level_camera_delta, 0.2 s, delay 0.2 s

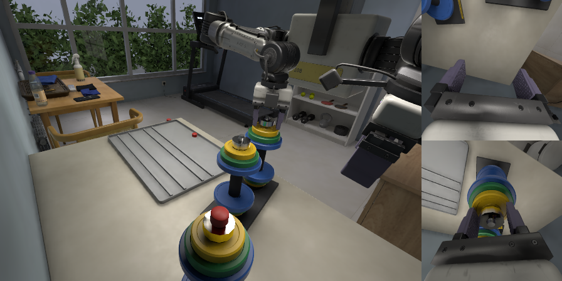R 175 236 561, 0 100 0, 96 0 -27, 54. L 251 170 277, -13 99 12, 66 0 75, 94. Base. Camera 479, 3 48 88, 100 -6 0

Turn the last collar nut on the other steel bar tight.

R500499500501401501500 L500500500 B500500500
